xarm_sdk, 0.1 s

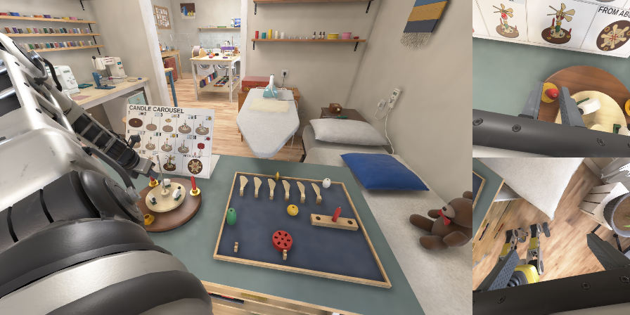R 300 -320 454, 0 0 -100, 0 -100 0, 110. L 204 708 80, 42 27 -87, 55 -84 0, 27. Base. Head 50 34. Camera 97 68 538, 53 63 -56, 77 -64 0
right.set_servo_cartesian([300.1, -320.0, 454.4, -180.0, 0.0, 0.0])
right.set_gripper_position(850)
left.set_servo_cartesian([203.8, 707.7, 79.7, 179.8, -29.9, 33.4])
left.set_gripper_position(209)
base.move(0.0, 0.0, 0.0)
head.move(49.9, 34.0)

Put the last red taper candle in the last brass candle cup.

left.set_servo_cartesian([203.8, 707.7, 99.2, 179.9, -29.9, 33.4])
